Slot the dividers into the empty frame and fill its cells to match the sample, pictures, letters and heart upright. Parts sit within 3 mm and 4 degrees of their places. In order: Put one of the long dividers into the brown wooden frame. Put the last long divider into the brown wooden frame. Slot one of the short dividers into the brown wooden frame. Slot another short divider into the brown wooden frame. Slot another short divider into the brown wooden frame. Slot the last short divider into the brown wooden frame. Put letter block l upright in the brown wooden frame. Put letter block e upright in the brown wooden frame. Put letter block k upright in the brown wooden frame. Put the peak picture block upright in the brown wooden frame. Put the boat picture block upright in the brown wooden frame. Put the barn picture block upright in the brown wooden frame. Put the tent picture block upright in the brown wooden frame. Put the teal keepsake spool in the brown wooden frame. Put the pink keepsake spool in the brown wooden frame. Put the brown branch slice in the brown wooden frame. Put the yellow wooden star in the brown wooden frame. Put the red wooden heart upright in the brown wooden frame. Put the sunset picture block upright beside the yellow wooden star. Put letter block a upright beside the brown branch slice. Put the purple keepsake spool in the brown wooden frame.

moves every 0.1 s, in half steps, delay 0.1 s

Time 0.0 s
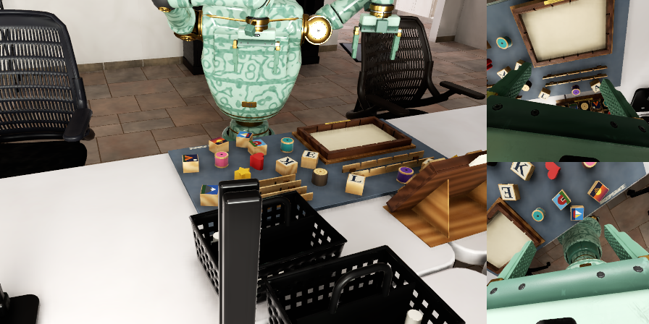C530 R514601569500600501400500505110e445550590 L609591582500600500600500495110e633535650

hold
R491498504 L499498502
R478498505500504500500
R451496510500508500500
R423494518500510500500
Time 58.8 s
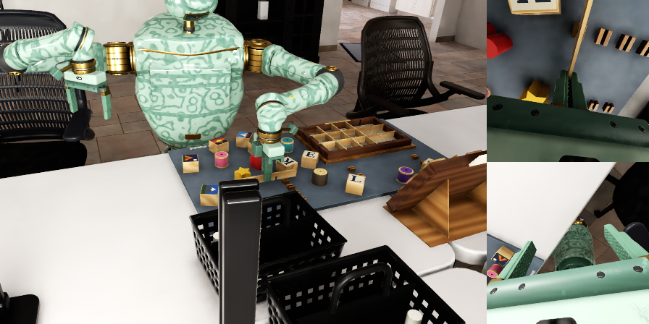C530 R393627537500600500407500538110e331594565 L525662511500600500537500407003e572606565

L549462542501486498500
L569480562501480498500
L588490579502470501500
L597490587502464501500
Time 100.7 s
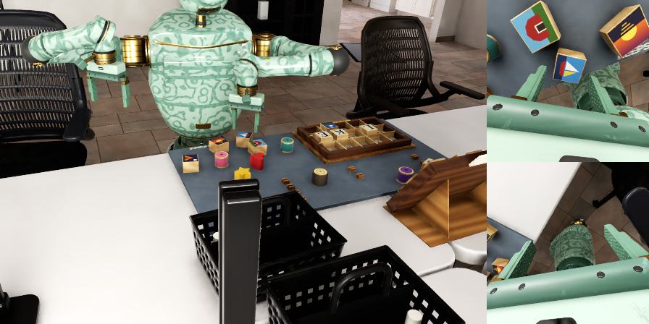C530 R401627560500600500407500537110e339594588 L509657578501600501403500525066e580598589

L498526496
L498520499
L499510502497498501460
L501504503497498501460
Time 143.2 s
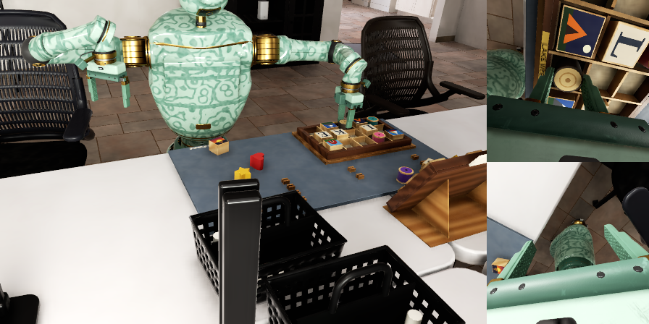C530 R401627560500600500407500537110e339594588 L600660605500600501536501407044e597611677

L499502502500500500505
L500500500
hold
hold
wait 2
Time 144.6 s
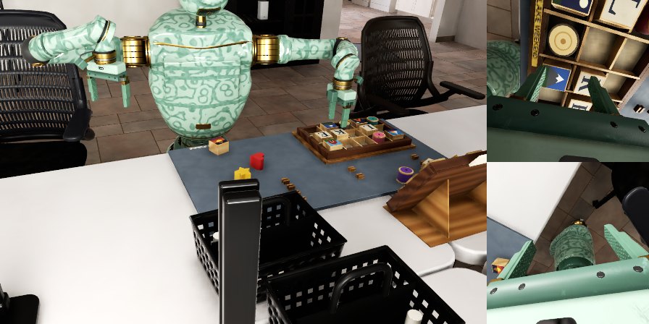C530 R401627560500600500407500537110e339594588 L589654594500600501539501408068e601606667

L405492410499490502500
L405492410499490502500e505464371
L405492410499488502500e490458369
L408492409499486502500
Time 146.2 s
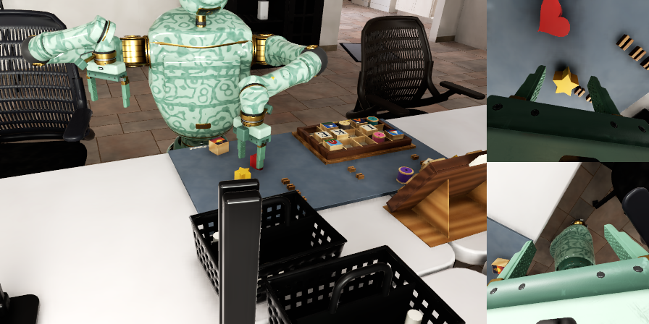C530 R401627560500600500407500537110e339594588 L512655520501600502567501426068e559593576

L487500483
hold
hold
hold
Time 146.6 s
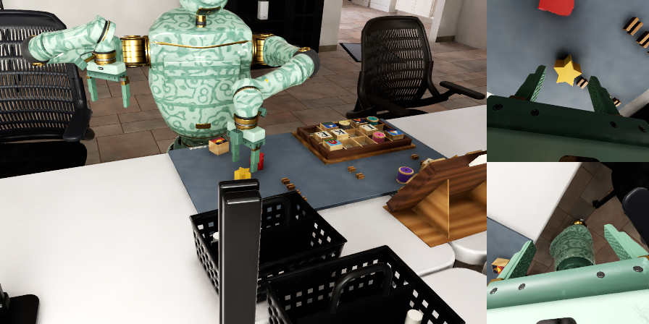C530 R401627560500600500407500537110e339594588 L510656517501600501568500427068e553594573

hold
L501510503
L502520504
L502528504
L502526504500498500500
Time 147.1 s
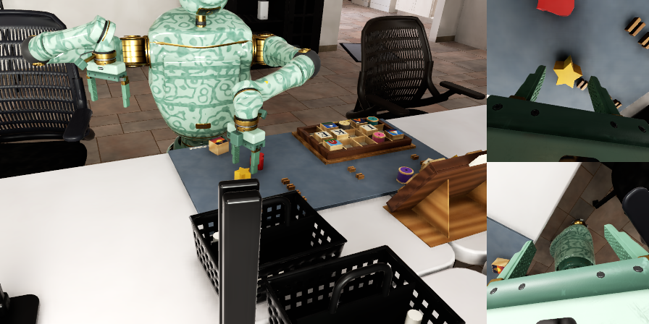C530 R401627560500600500407500537110e339594588 L510658517501600501568500427068e554595573

L501518503
L500508500500500500460
L500504500500500500460
L499500502500500500460
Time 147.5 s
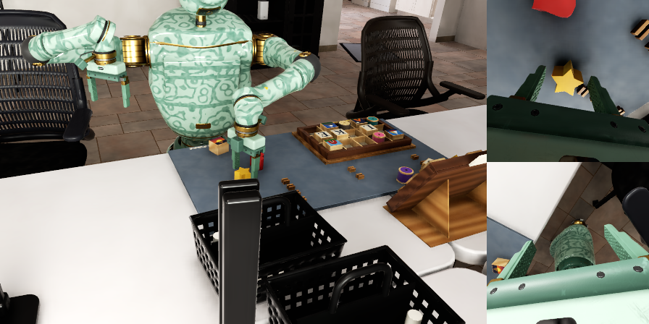C530 R401627560500600500407500537110e339594588 L510662517501600501568500427068e554598573

hold
hold
L502498501500500500460
L502496501500500500490
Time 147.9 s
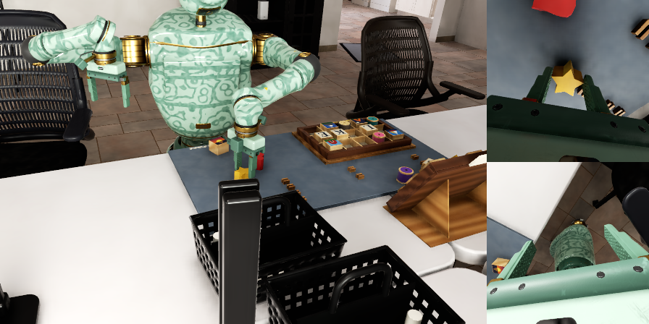C530 R401627560500600500407500537110e339594588 L510662517501600501568500427048e554598573

L503478502500500500490
L510456506498498499490
L528436520498496499500e532452520
L551428535500494500500
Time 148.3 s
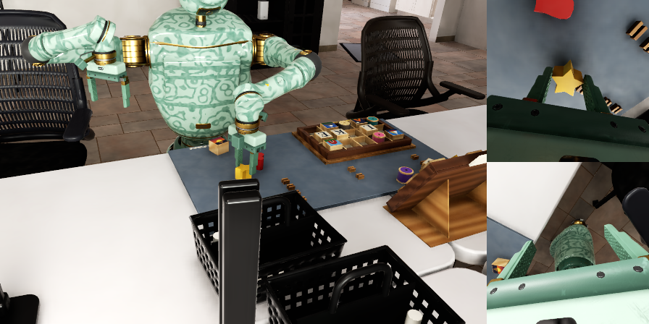C530 R401627560500600500407500537110e339594588 L511658518501600500569499427048e555595574

L580446550502490501500
L600470563502488501500
L609486571502484501500
L611488572503480499500
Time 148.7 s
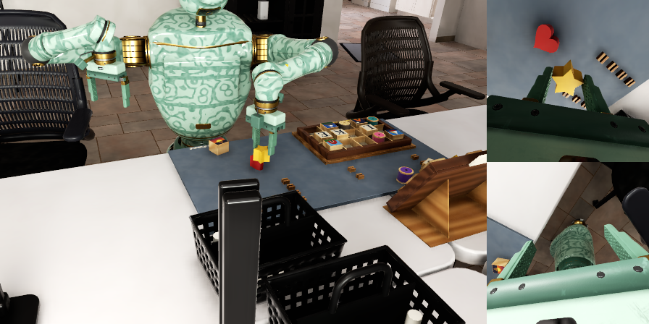C530 R401627560500600500407500537110e339594588 L529647529500600499574499433048e576587588

L611490572503476499500
L612494573503472499500
L612500573503470499500
L612500573503470499500
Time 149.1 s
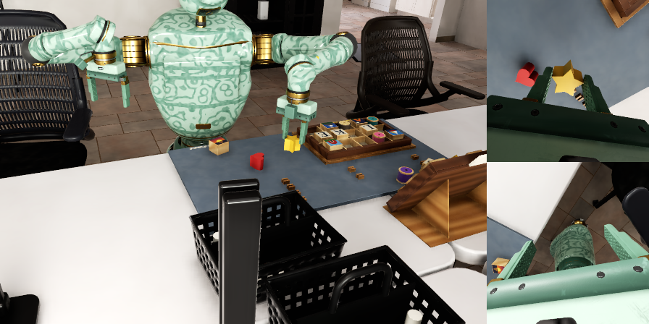C530 R401627560500600500407500537110e339594588 L549645542500600500584500445048e589587602

L612504573501472498500
L614506571500476500500
L614508571502478501500
L610510569503482499500
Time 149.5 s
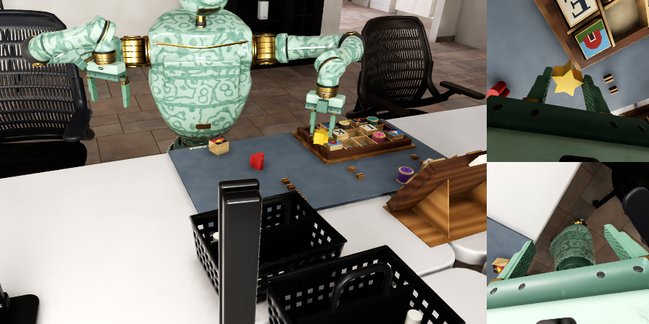C530 R401627560500600500407500537110e339594588 L573646557500600500593500463048e600592624

L597510563501486498500
L580508553501490498500
L554506534501494498500
L529506518501496498500
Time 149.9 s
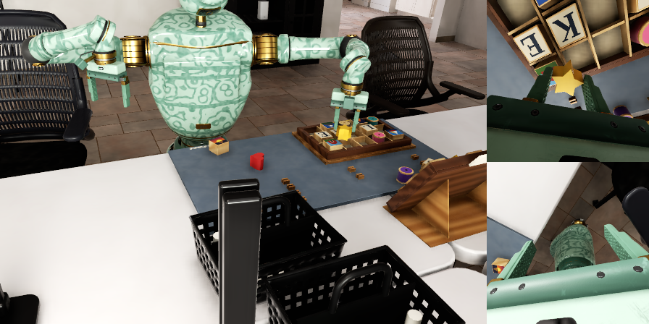C530 R401627560500600500407500537110e339594588 L593648570499600500596501473048e604598641

L512504507
hold
hold
hold
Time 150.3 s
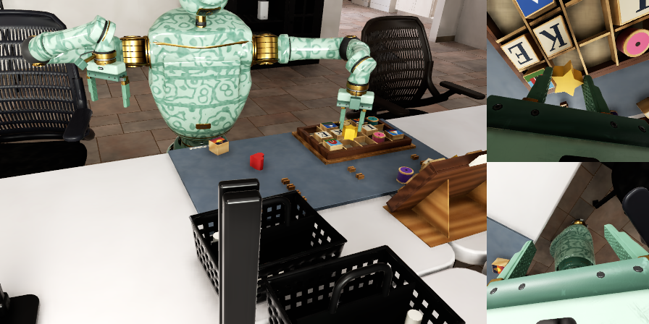C530 R401627560500600500407500537110e339594588 L597649572499600501597501475048e604599643

L502510501
L503524499
L503538499
L502542501
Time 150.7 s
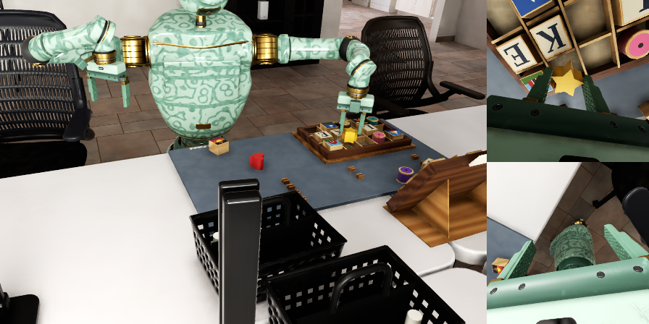C530 R401627560500600500407500537110e339594588 L598653572499600501597501475048e604600643

L501536503
L499526502498498499500
L499514502
L500506500500500500510
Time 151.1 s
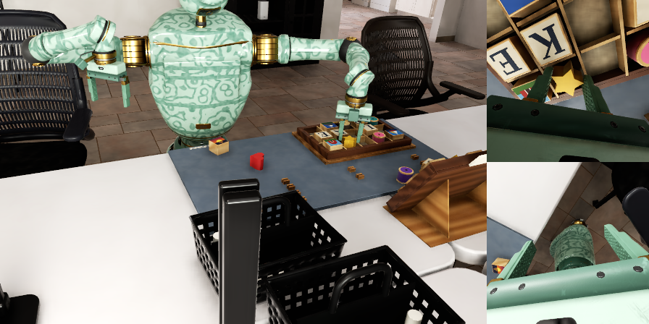C530 R401627560500600500407500537110e339594588 L598660572500600501597500476048e604601643

L500502500500500500504
hold
hold
hold
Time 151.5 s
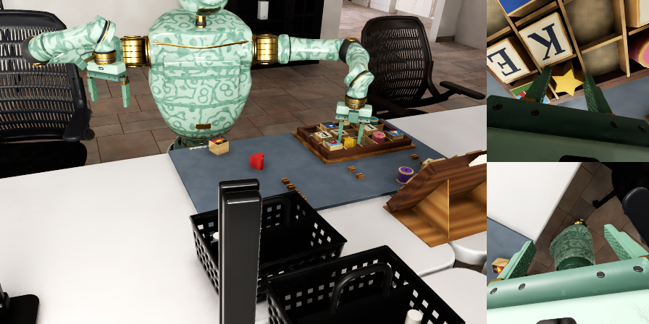C530 R401627560500600500407500537110e339594588 L598661572500600501597500476052e604601643

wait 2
L501482503
L499466502500502500500
L488468497500506500500
L472480487501512498513e501486484
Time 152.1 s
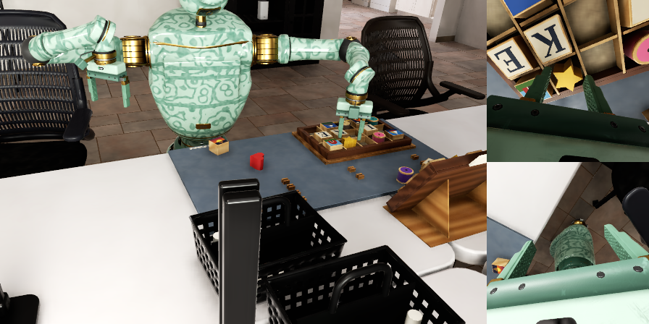C530 R401627560500600500407500537110e339594588 L597656572500600500597500474052e604600643

L444488477501524498500e498480466
L418486465500536500500e496474450
L399488458500550500500e491476435
L388488453500562500500
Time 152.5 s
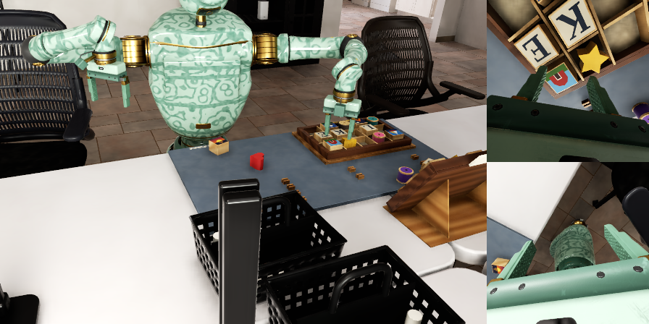C530 R401627560500600500407500537110e339594588 L584653566501600501589500455065e603597637

L381490453501568503500
L379494452501570503500
L380500451499570502500
L381502449499570502500
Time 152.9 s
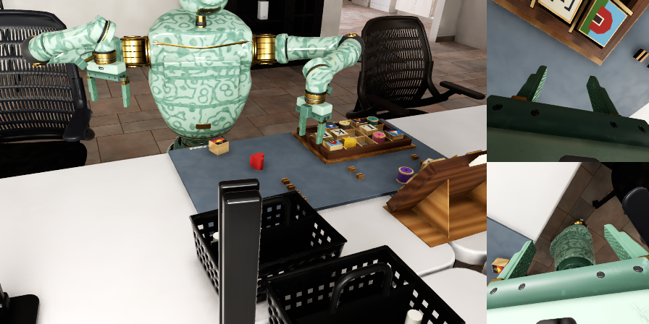C530 R401627560500600500407500537110e339594588 L556652554501600501552500414065e596592613

L381506449499568502500
L382510452499566502500
L391512455499556502500
L405510459499544502500
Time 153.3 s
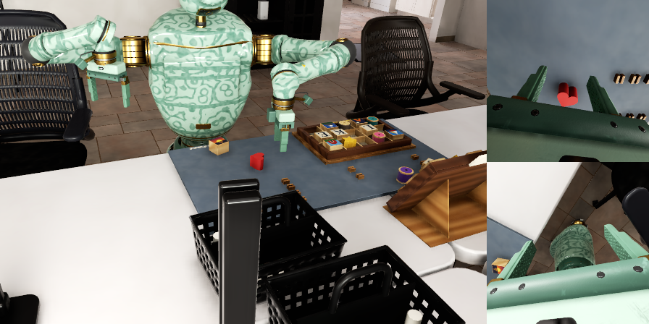C530 R401627560500600500407500537110e339594588 L534654545501600501512501401065e587592597

L431508471499530502500
L458504483497520501500
L482500491
L495500497499502502500
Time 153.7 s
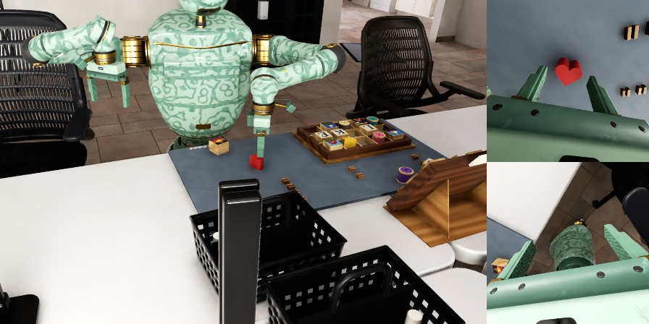C530 R401627560500600500407500537110e339594588 L521655540501600501491501400065e576594586

L500500500
hold
L500500500
L500510500
L499522502
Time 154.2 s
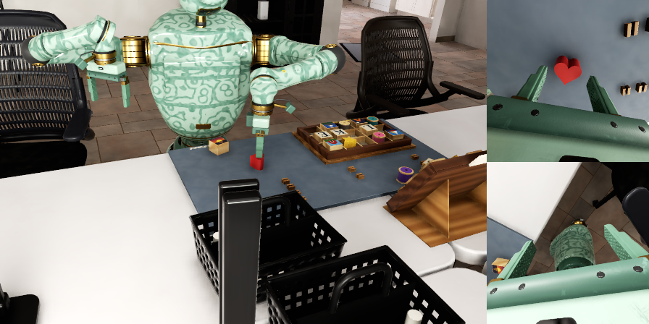C530 R401627560500600500407500537110e339594588 L521656540501600501491501400065e576595586

L499528502
L499528502e498510499
L502520501
L500510500500500500460
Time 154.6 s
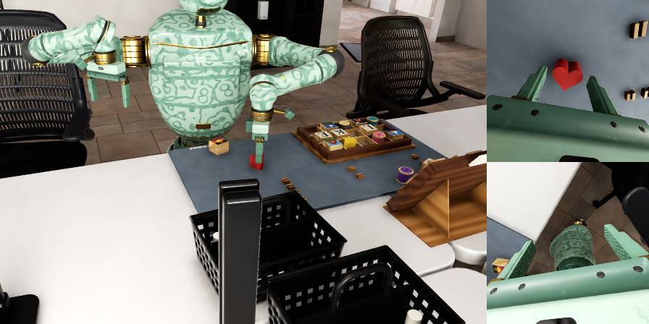C530 R401627560500600500407500537110e339594588 L521661540501600501491501400065e575597585

L500504500500500500460
L499500502500500500460
L499500502498500499490
L501496503500500500490
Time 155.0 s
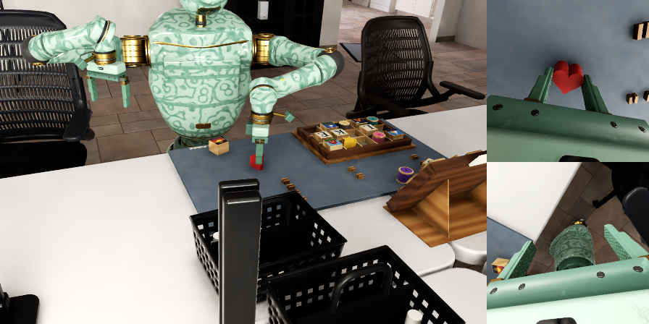C530 R401627560500600500407500537110e339594588 L521662540501600501491501400046e575597585

L503478502500500500490
L511456505
L530438516500504500500
L552430530500510500500
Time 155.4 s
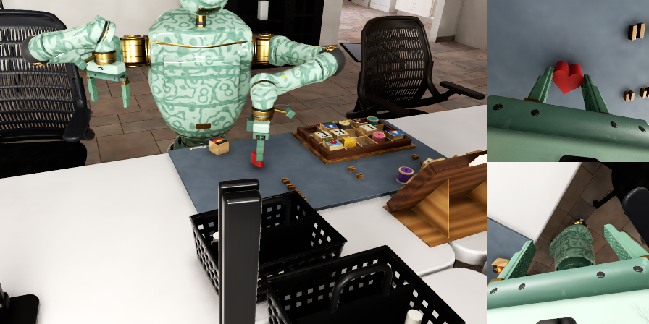C530 R401627560500600500407500537110e339594588 L522658540501600500491501400046e576595586

L581448544500514500500
L601472554500518500500
L613488561501524498500
L616490563501530498500
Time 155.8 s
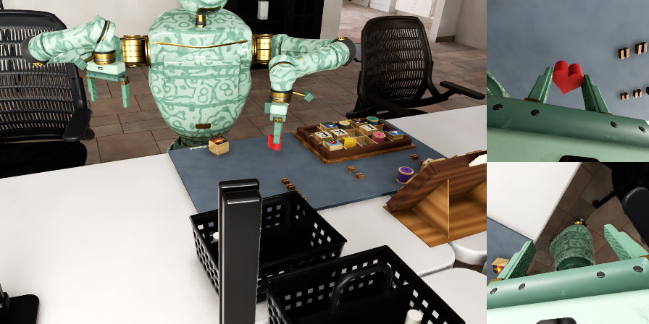C530 R401627560500600500407500537110e339594588 L538648548500600500482500402046e588591600

L616490563501534498500
L616494563501538498500
L616496563501542498500
L616496563503544499500
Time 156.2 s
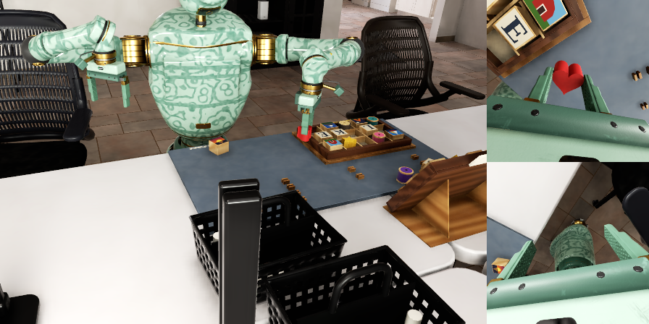C530 R401627560500600500407500537110e339594588 L562646561500600499459499409046e600596622

L618498564501542498500
L618500564501542498500
L618502564501542498500
L617502562501542498500
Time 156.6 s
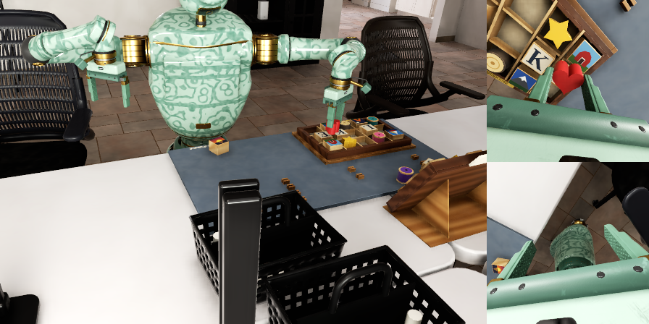C530 R401627560500600500407500537110e339594588 L586646574499600500432499426046e604600644

L617506562501540498500
L616506563501534498500
L618508564501528498500e493514545
Re502506497 L616508563501524498500e493516533
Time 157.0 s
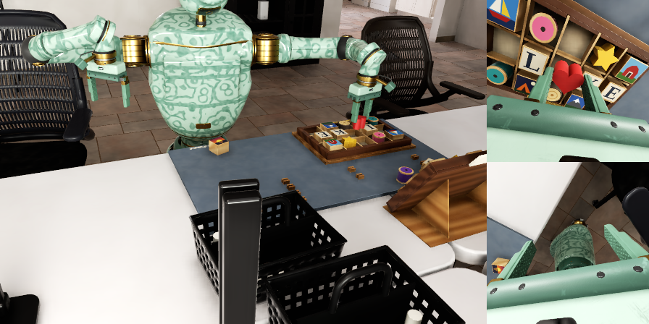C530 R401627560500600500407500537110e339594588 L611647587498600501415499448046e603602658

L603508555501520498500
L583504545499516497500
L554504531
L530502516501504498500
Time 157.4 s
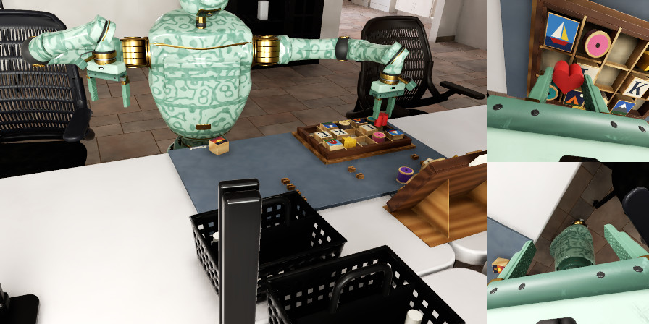C530 R401626560500600500407500537110e339595587 L632648598498600500408498462046e602604663

L513500506
hold
hold
hold
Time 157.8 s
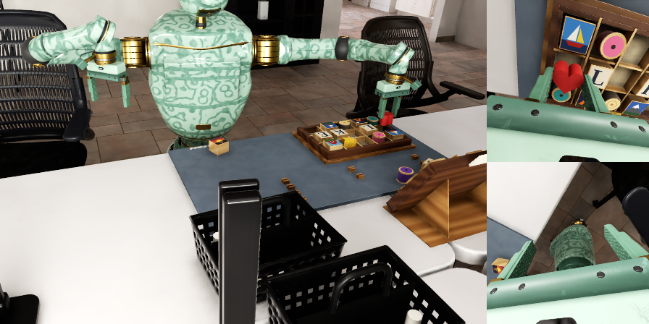C530 R401627560500600500407500537110e339595587 L636649601499600501407499463046e602604663

hold
L499512502
L496528502
L496540502498502499500
L499542502
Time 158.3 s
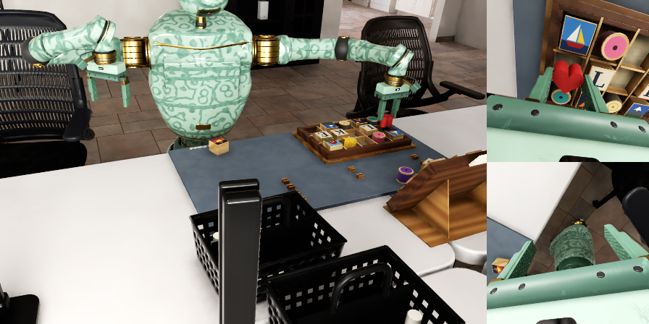C530 R401627560500600500407500537110e339595587 L635652601499600501407499463046e602604663

L499536502
L499528502
L499516502
L500506500499500502510
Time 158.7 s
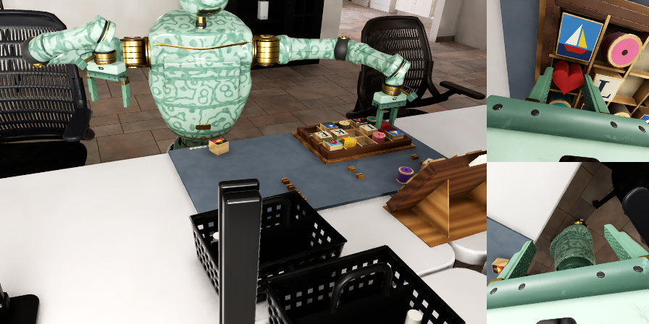C530 R401627560500600500407500537110e339595587 L635660601499600501407500464046e602605665

L500500500500500500504
L500500500500500500500
hold
hold
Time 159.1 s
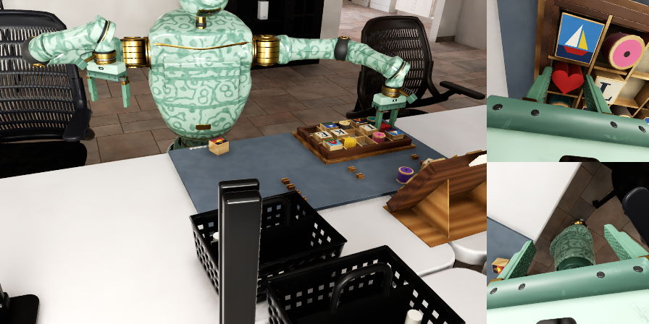C530 R401627560500600500407500537110e339595587 L635661601499600500407499464050e602605664

hold
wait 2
L499482502
L497468501
L487470499
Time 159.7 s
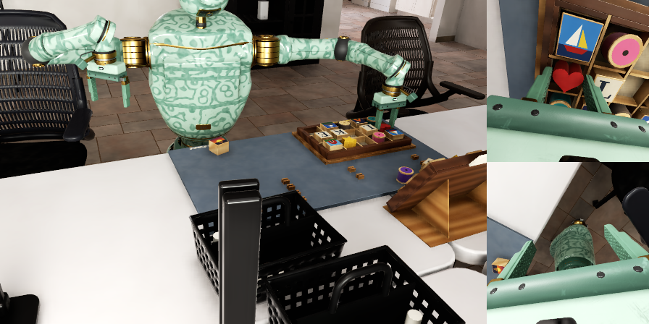C530 R401627560500600500407500537110e339595587 L635659601499600500407499464050e602605664

L471482494500504500516
L443490485500508500500
L414492479500512500500
L391492474500516500500
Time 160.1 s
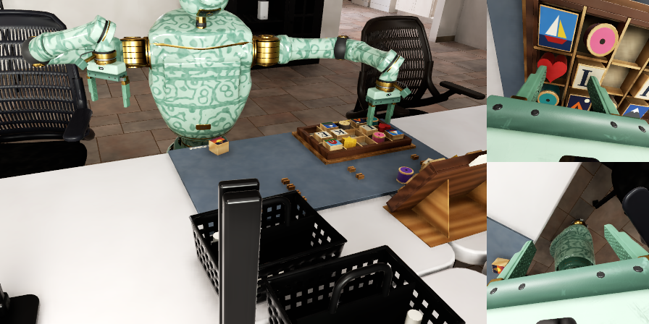C530 R401627560500600500407500537110e339595587 L624655598500600500405500469066e601604666

L379492471502520501500
L374492471501524503500
L373492470501530503500
L373494470499534502500
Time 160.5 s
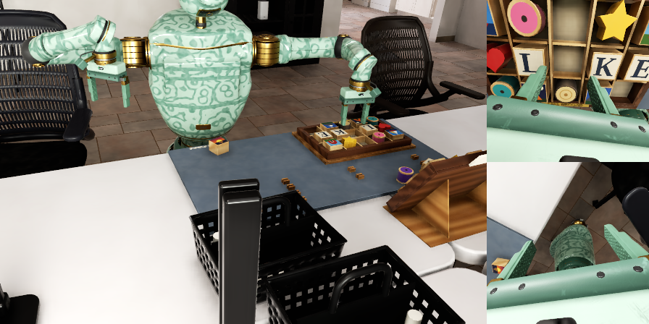C530 R401627560500600500407500537110e339595587 L601653592500600500402500483066e602603665

L373496470499536502500
L373496470501538503500
L373496470501540503500
L373498470501540503500e504496399
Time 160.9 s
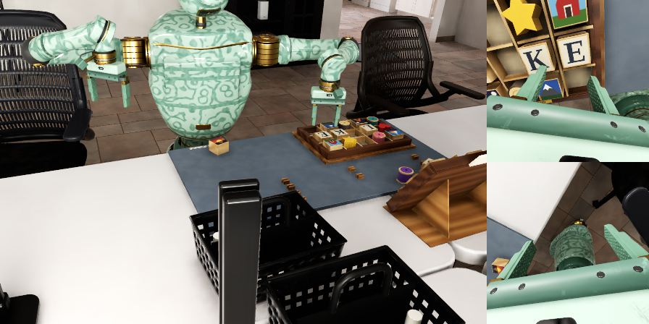C530 R401627560500600500407500537110e339595587 L575652586500600500400500509066e604603654

L373500470501540503500e496490386
L373500470499540502500e487488378
L373502470499540502500e473488370
L373502470501540503500e457494362
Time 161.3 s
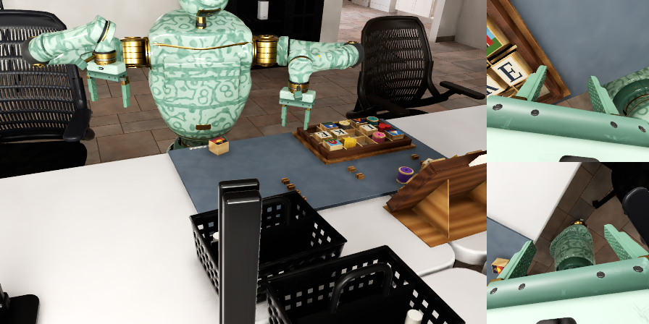C530 R401627560500600500407500537110e339595587 L545653578501600500409500541066e601601623

L373504470501538503500e442498362
L371506469499534502500e429498368
L371506469499532502500e415496376
L372506471499528502500e404500386
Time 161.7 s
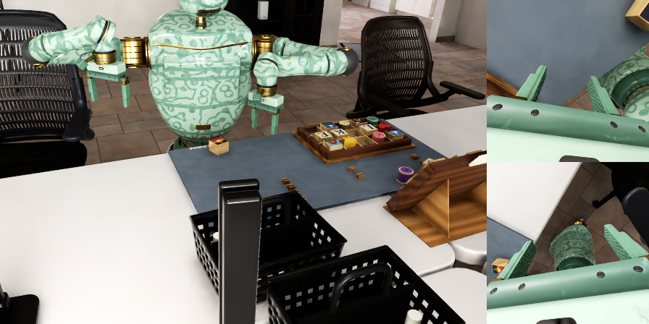C530 R401627560500600500407500537110e339595587 L522654573501600501420501561066e591600602

L374506471501524503500
L383506472501518503500
L397506476499514502500
L426504482499510502500
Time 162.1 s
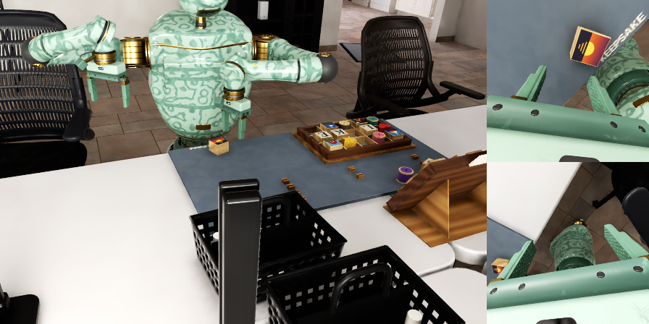C530 R401627560500600500407500537110e339595587 L497655567501600502431500572066e570600580

L454502487499506502500
L477502495
hold
L499500502499500502500
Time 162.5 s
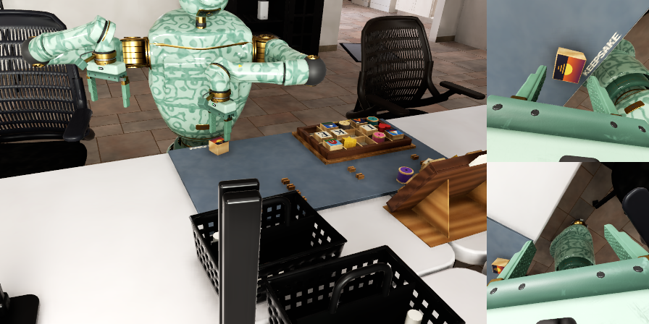C530 R401627560500600500407500537110e339595587 L488656565501600501434500575066e559601574

L500498500
L500500500
L498510499
L497520498
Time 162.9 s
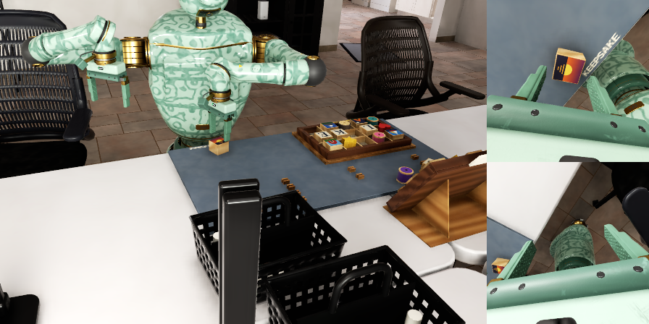C530 R401627560500600500407500537110e339595587 L488656565501600501434500575066e559601575

L498526496
L498526499
L498518499
L499508502499500502460
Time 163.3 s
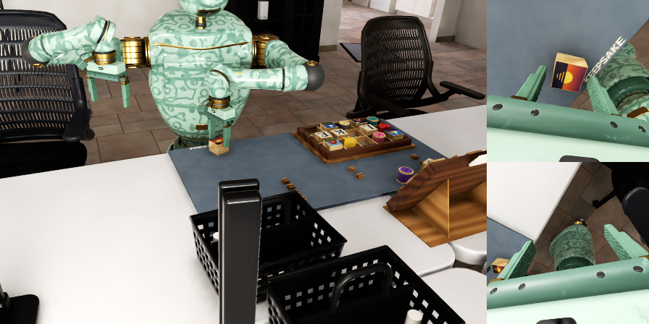C530 R401627560500600500407500537110e339595587 L488662564501600501434500575066e559605574

L499502502500500500460
L500500500500500500460
L500500500500500500490
L500496500500500500490
L502480501500500500490
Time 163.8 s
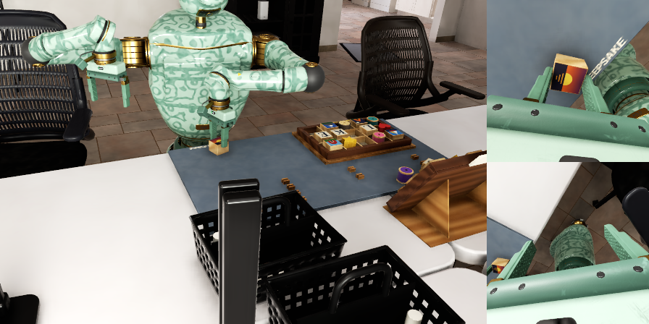C530 R401627560500600500407500537110e339595587 L487662564500600501434500575047e559606574

L506460501498498499500
L521440504498488499500
L542432505500474500500
L571450507502456501500
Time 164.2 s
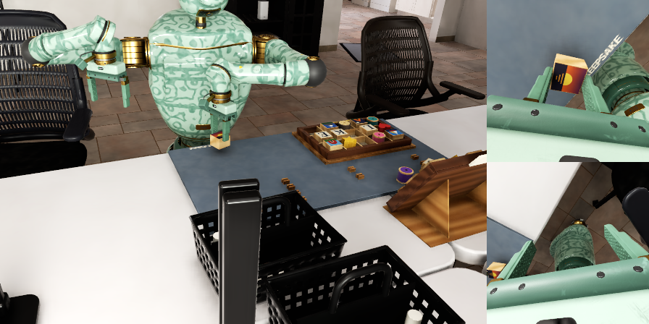C530 R401627560500600500407500537110e339595587 L489655564501600500431500573047e560600575

L597472511503440499500
L616486514501428498500
L624490514501420498500
L628492514501416498500
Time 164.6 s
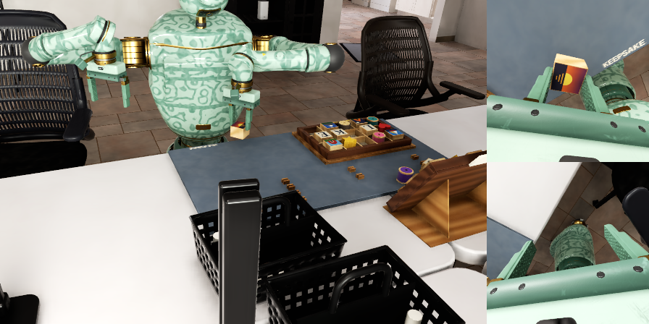C530 R401627560500600500407500537110e339595587 L508647566500600500408500540047e577592587

L628492514502416497500
L628494514502416497500
L627496511501416498500
L629498513501416498500
